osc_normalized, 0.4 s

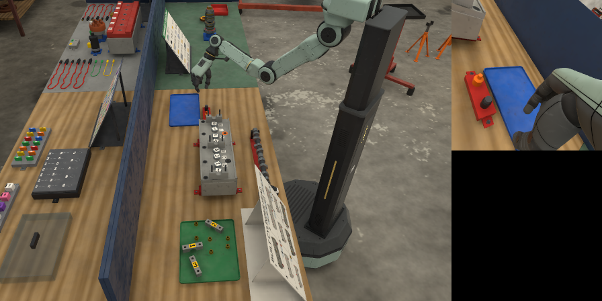R 699 149 113, 0 0 -100, 22 98 0, 21, tips 20 28 148, 20 84 150, 8 52 89, -13 49 80. Base. Camera -452 1496 1247, 44 -60 -67, -80 -60 2

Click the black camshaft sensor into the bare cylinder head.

[-0.169, 0.141, -0.081, 0.002, 0.001, 0.028, 0.63, 0.000, 0.000, 0.000, 0.000, 0.000, 0.000, 0.000, 0.000, 0.000, 0.000, 0.000, 0.000, 0.000, 0.000, 0.000]
